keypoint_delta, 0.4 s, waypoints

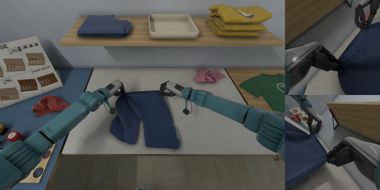R 107 549 486, -48 79 38, -60 -62 51, 0, tips 13 37 125, 26 46 124, 3 51 127. L -113 547 490, 24 86 44, -41 50 -76, 0, tips 16 -37 125, 23 -50 126, 5 -49 126. Base. Head 0 50. Camera 605, 0 76 65, 100 0 0

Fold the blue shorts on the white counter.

R497517537509504501509505502t504522492i493489494m501491495 L504517538490504497489505498t501477491i496517493m500508495 B500500500 E500499
